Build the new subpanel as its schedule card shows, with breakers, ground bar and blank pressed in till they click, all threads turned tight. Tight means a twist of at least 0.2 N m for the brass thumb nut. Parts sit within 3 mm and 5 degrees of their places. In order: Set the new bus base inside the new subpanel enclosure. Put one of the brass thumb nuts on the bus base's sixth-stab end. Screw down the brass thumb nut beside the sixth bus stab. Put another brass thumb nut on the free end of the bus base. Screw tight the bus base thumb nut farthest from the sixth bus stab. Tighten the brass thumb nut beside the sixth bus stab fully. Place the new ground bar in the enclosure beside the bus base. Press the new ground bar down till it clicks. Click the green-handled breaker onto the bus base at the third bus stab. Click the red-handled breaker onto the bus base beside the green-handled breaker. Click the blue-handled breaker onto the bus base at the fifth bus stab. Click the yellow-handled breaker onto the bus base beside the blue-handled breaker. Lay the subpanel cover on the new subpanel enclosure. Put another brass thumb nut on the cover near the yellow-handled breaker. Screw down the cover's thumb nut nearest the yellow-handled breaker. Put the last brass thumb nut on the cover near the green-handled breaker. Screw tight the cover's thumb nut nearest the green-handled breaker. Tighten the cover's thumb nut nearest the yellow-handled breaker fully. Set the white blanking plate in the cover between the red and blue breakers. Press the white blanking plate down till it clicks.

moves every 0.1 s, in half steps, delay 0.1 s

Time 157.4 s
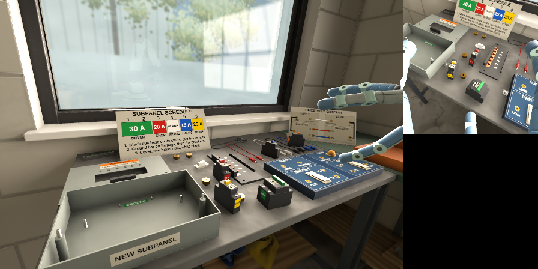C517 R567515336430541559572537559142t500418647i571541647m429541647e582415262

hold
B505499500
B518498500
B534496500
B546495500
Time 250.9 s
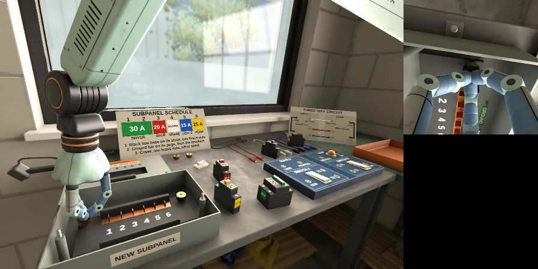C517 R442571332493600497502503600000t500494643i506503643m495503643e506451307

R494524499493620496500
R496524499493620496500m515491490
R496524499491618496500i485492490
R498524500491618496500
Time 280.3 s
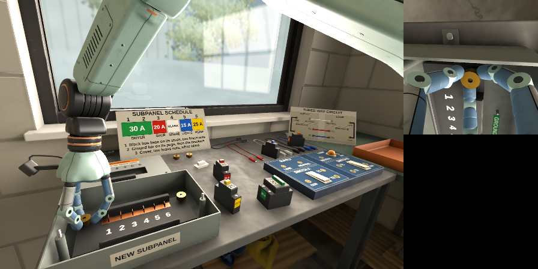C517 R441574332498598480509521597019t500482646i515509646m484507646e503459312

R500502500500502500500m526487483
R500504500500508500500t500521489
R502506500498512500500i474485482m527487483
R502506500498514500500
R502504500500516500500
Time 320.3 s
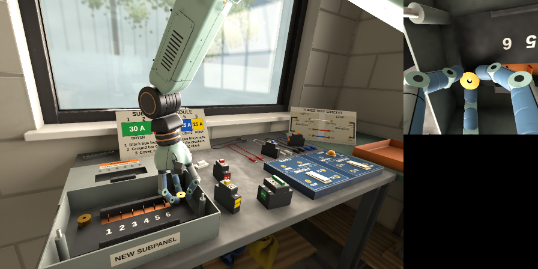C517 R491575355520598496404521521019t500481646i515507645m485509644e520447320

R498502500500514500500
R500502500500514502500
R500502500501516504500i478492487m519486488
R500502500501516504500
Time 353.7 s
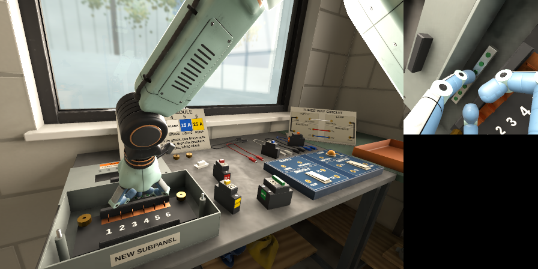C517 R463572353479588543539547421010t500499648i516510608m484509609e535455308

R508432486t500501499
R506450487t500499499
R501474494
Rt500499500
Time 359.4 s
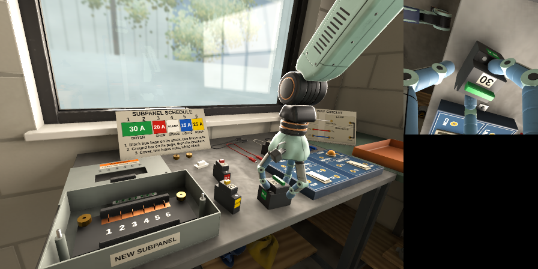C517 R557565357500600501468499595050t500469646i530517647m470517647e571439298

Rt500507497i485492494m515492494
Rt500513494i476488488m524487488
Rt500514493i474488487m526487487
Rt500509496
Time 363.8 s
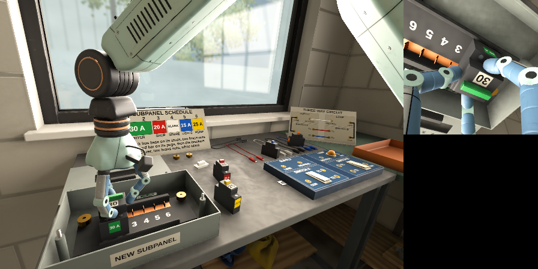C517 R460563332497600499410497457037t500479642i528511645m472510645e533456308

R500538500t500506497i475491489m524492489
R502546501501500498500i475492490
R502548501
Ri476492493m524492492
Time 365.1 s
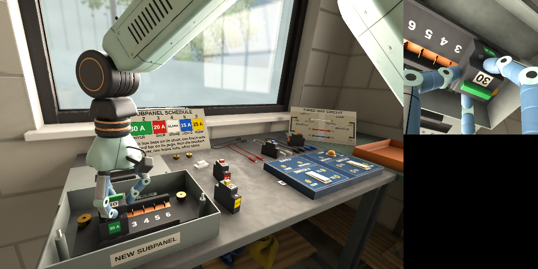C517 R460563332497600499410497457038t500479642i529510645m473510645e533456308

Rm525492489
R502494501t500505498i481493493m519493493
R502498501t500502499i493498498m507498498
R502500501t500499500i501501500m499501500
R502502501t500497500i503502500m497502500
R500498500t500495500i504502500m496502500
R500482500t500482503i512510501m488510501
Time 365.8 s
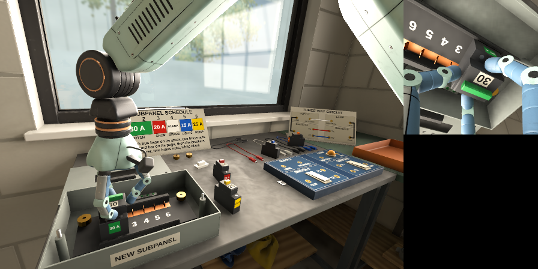C517 R460563332497600499410497457043t500477642i531512645m470511645e533456308

R500464500t500482503i510510501m490510501
R501454498t500485503i505508501m494508501
R501458498
R500474500t500496501
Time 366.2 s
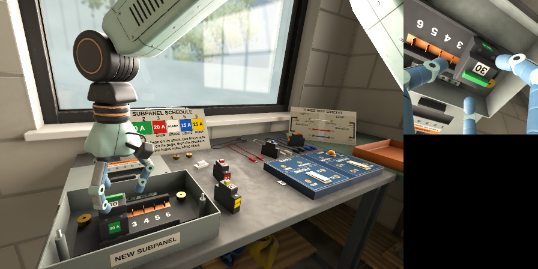C517 R460555332497600500410497456072t500458646i540521646m461521646e536454307

Rm500501500
hold
hold
R525500522506500507500t500503500i496499500m504498500
R554498546514502513500t500510499i487493498m513493498
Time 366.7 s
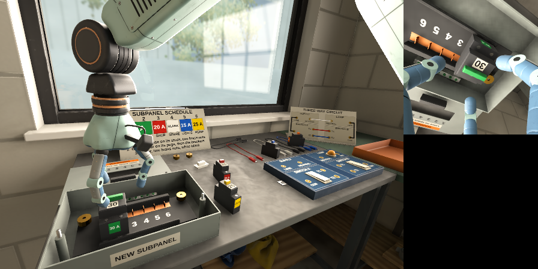C517 R460553332497600500410497457074t500455647i539522646m461522646e537453306

R580496566520504520500t500504499i495497499m506497499
R593498577523504523500t500499500i501501500m498501500
R600498584523502521500i505503501
R600498584517502516500
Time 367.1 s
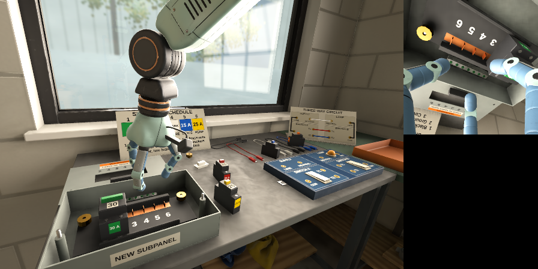C517 R476553346483598513410490457060t500460646i533519645m468519646e552445304

R598498585508504508500
R597496587501504498500
R594496588494504489500
R596498589487504481500
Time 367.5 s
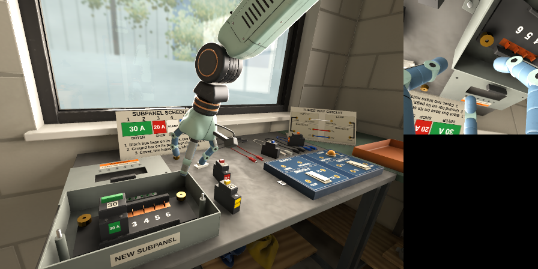C517 R497552364477595520410486458067t500458646i536521646m464521646e563442302

R593498590478504475500
R589498586476504474500
R572498569480502476500
R549500546486502483500
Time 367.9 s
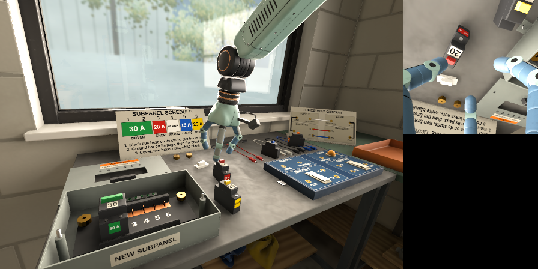C517 R518552383492599507408495462068t500458646i536521646m463521646e561446313

R524500524493502490500
hold
hold
hold
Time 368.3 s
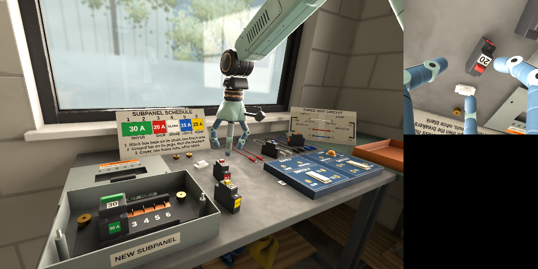C517 R525552389500600500407500463068t500458646i536521646m463521646e559449319

hold
hold
R499530497
R498558495500498500500
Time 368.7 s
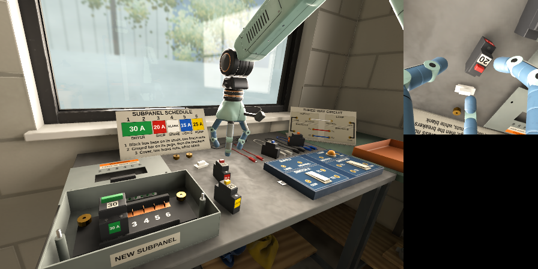C517 R525552389500600500407500463068t500458646i536521646m463521646e559449319

R499566497
R500554500
R501532498
R501512498
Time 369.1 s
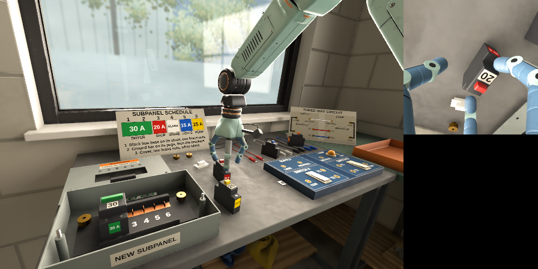C517 R525565388500600500407500462068t500458646i536521646m463521646e557452324

hold
Rt500506500i495497500m505498500
Rt500512500i490494500m510494500
Rt500512500i490494500m510494500
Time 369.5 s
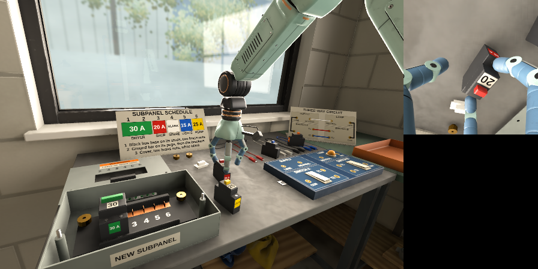C517 R525566388500600500407500462062t500461646i534520646m466520646e556452324

Rt500510500i491495500m510494500
Rt500501499i495498499m504498499
Rt500506496i486493494m514494494
R500500500t500513494i477488489m523489489
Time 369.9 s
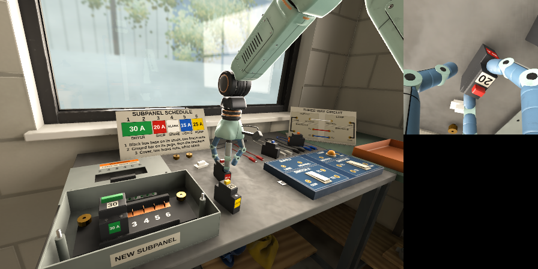C517 R525566388500600500407500462046t500472646i529515647m471515647e556452324

Rt500515494i475488488m525488488
Rt500509496
Rt500503499m524494490
hold
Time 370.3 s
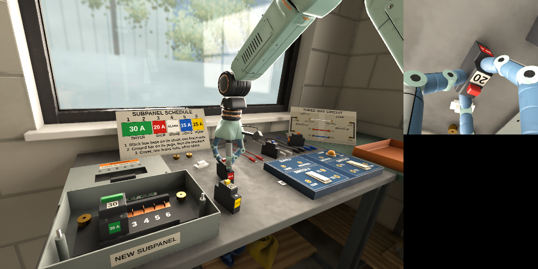C517 R525566388500600500407500462032t500486639i528507644m472507644e556452324

hold
R500496500
R500482500
R500464500
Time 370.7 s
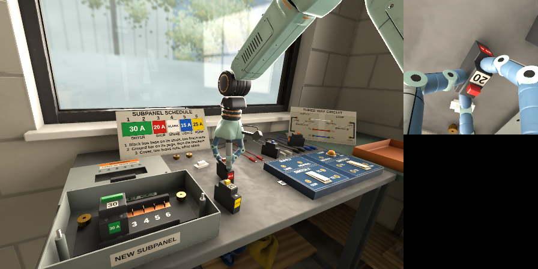C517 R525565388500600500407500462032t500486640i528507644m472507644e556452324

R500450500
R500446500
R500464500
hold
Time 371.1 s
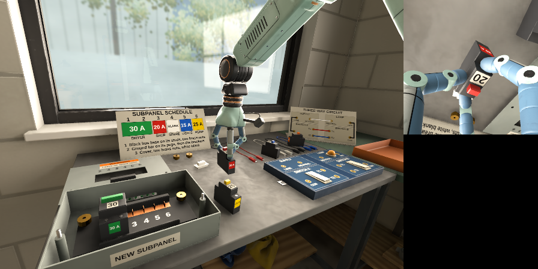C517 R525555388500600501407500462032t500486640i528506644m472507644e559449320

R500498500
hold
R499494497
R491472491
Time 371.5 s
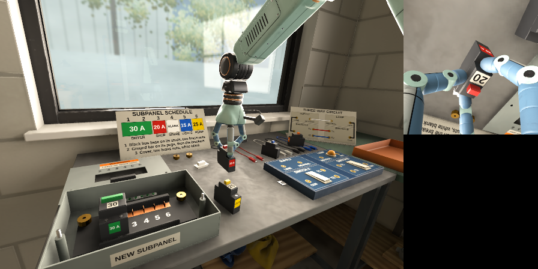C517 R525554388500600500407500462032t500486640i528506644m472507644e559449320

R477450479
R448454450499498502500
R423472426498498504500
R412486417498498504500
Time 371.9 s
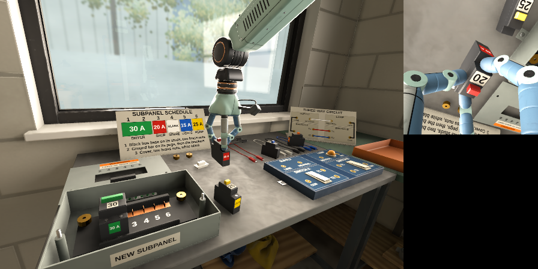C517 R517546381499600500408499462032t500486640i528506644m472507644e559447314

R410492416497496503500
R409492414496496505500
R408492413498498505500
R408492413498498505500
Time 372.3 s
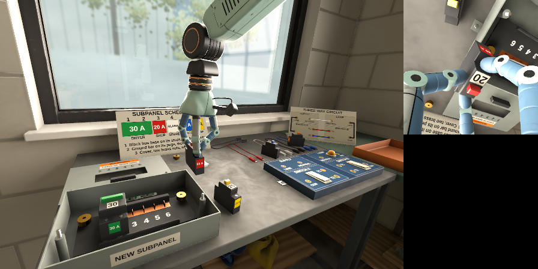C517 R497544362497600499409497460032t500486640i528506644m472507644e557445309

R409492414498496505500
R410492416496496505500
R413498420496498505500
R434526438498498505500
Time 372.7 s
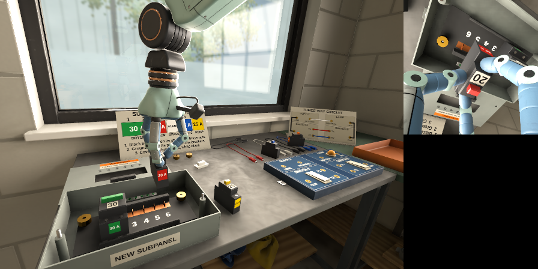C517 R477542343494600497410494458032t500486640i528506644m472507644e552446306

R460554462
R480564482
R494560495
R500536500
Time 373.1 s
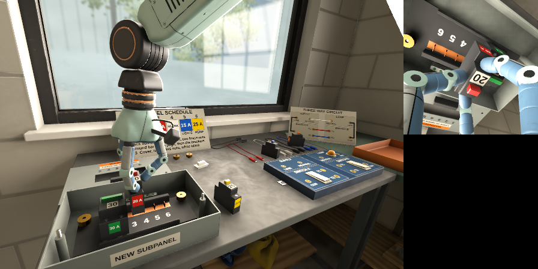C517 R469553336493600497410492457032t500486640i528506644m472507644e545449306

hold
hold
hold
R496512498
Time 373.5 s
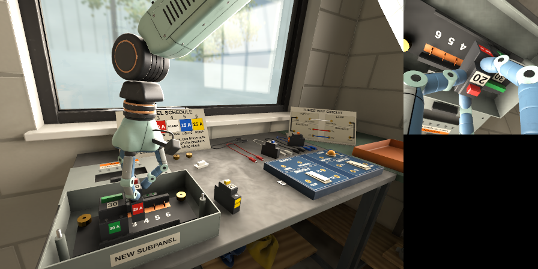C517 R469556336492600497410491457032t500486640i528506644m472507644e543450307

R493526497499500502500
R495534498
R498536499
R500534500
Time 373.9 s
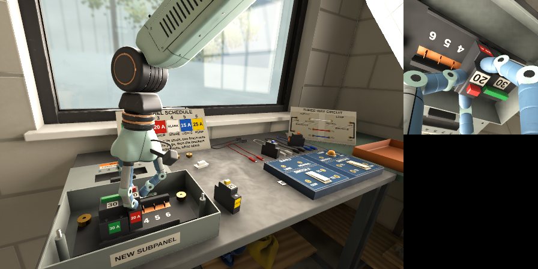C517 R468562335491600496410491457032t500486640i528506644m472507644e541451308

R500530500
R502536501
R502546501
R504546500i476497493m523497493
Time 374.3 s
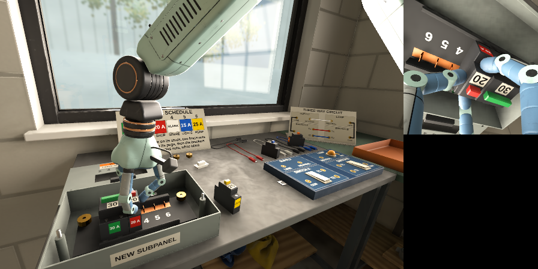C517 R468564335489599496410489457032t500486640i528506642m472506642e539452309

R504544500
Ri477497495
Rm522497495
R504540500
R504528500
R504514500
R504500500
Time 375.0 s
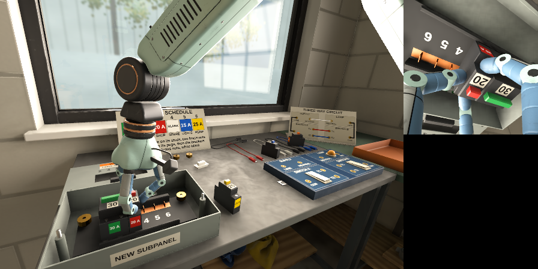C517 R468564335489599496410489457031t500486640i528506641m472506641e540452309

R503492499
R502492501i477496492m523496492
R502494501i476496491m524496491
hold
